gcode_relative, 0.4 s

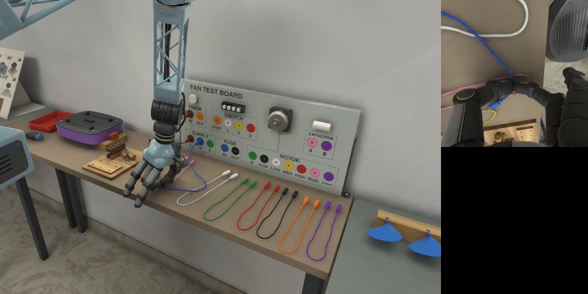R 579 -117 11, -3 16 -99, -93 36 9, 0, tips 0 -14 157, 30 103 172, 0 8 159, -30 103 172. Camera -171 -590 601, 84 29 -45, 34 -94 2

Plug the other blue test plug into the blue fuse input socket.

G91 G1 X0.1 Y-0.1 Z-0.4 A0.0 B0.0 C0.0 S32.3
M100 (thumb) 0.0 -9.5 1.2
M100 (index) 0.0 11.3 -7.9
M100 (middle) 0.0 13.5 1.8
M100 (ring) 0.0 12.5 -9.1
